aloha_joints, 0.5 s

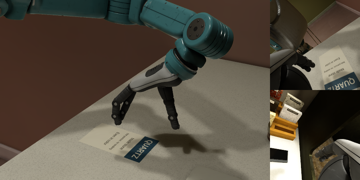R joints 113 5 -95 95 -110 86 -88, 484 52 213, 0 0 -100, 100 0 0, 96, tips 15 -12 123, 21 106 124, 4 106 125. L joints -38 79 43 92 112 -112 -125, 246 518 87, 0 0 -100, 58 82 0, 96, tips 15 12 123, 21 -106 124, 4 -106 125. Torso joints 343. Camera 855 221 470, -83 36 -42, 39 92 3
[-0.657, 1.378, 0.746, 1.607, 1.948, -1.963, -2.179, 1.00, 0.015, 0.012, 0.123, 0.021, -0.106, 0.124, 0.004, -0.106, 0.125, 1.978, 0.094, -1.655, 1.667, -1.917, 1.493, -1.541, 1.00, 0.015, -0.012, 0.123, 0.021, 0.106, 0.124, 0.004, 0.106, 0.125, 0.343]

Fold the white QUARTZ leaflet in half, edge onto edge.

[-0.770, 1.416, 0.795, 1.647, 1.874, -2.014, -2.431, 1.00, 0.015, 0.012, 0.123, 0.021, -0.106, 0.124, 0.004, -0.106, 0.125, 1.977, 0.094, -1.655, 1.666, -1.918, 1.492, -1.541, 1.00, 0.015, -0.012, 0.123, 0.021, 0.106, 0.124, 0.004, 0.106, 0.125, 0.344]
